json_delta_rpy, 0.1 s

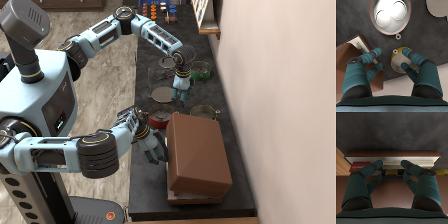R 440 40 99, 43 8 -90, -19 98 0, 36, tips 19 -26 131, 19 26 131, -19 31 132, -19 -29 131. L 490 312 151, 0 -1 -100, 24 97 0, 40, tips 18 28 131, 19 -28 131, -19 -29 131, -19 29 131. Base. Camera 577 -706 1013, -11 73 -68, 99 15 0

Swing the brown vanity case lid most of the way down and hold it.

{"right": {"position": {"x": -1.0, "y": -0.2, "z": -2.4}, "rotation": {"roll": 0.0, "pitch": 0.3, "yaw": 0.0}, "middle": {"middle_x": 0.0, "middle_y": -1.0, "middle_z": -0.5}}}
